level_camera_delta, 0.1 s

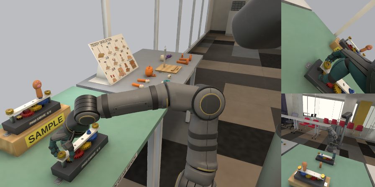R -242 457 485, 0 100 0, -91 0 42, 46, tips 12 11 104, 20 68 105, 5 71 105. Base. Camera 548, 0 44 90, 100 0 0

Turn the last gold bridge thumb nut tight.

R501500501500500500497t500500500i499499500m500494499 B500500500
